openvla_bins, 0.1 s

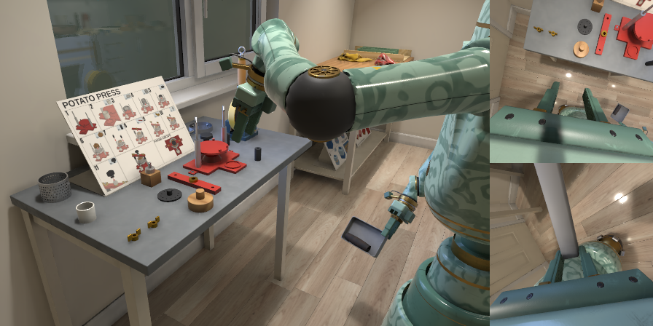R 516 260 1339, -54 84 1, 59 37 71, 29. L -2 -69 829, -29 77 56, 52 -36 77, 46. Base. Camera 1312, 1 -91 -42

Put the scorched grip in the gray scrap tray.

128 128 128 128 128 128 0 128 128 128 128 128 128 106 129 133 126
